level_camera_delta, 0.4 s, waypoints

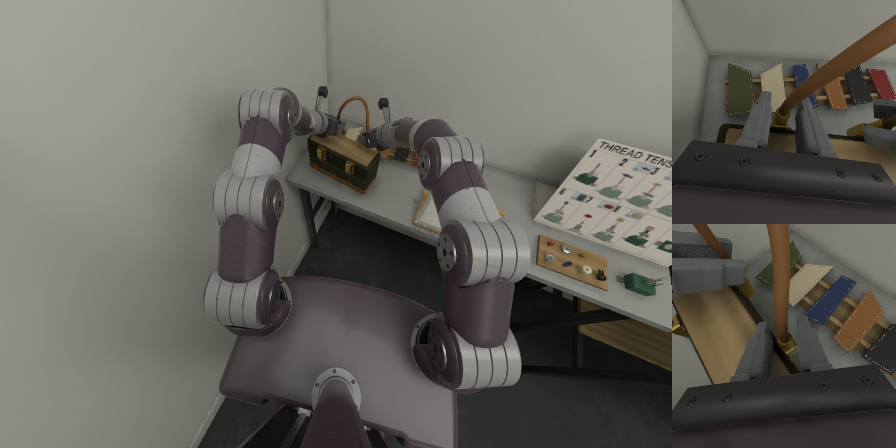R 105 625 672, -35 67 65, 88 0 48, 30. L 7 619 734, 48 58 66, 81 0 -59, 30. Base. Camera 798, 0 89 47, 100 0 0

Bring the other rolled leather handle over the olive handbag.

R520480480500500499500 L480470470500500500500 B500500500
